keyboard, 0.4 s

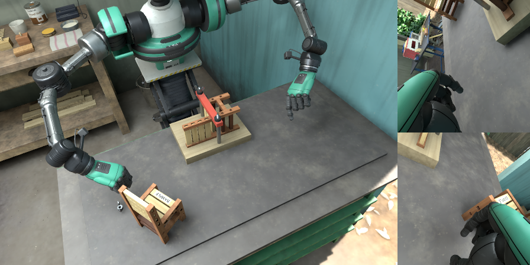R -323 746 468, 1 100 0, 100 -1 -3, 19, tips 15 23 124, 15 70 125, 6 44 74, -10 40 66, -22 40 59. L 301 701 715, 24 93 -29, 77 0 64, 55, tips 15 0 125, 15 -94 126, 6 -44 74, -10 -41 66, -21 -39 59. Base. Camera 843, -7 74 67, 100 9 0

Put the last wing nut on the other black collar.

R> a24 f30 s30 e2
